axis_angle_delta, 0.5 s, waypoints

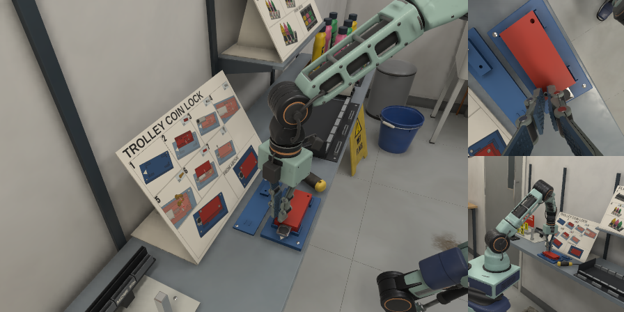R 558 -44 56, 1 0 -100, -79 61 0, 7. Camera 585 472 615, 11 -78 -61, -99 -12 -3

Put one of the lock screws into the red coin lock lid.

position: 0.0 0.0 0.0; rotation: 0.00 0.00 -1.00 27.7; gripper: 0.0
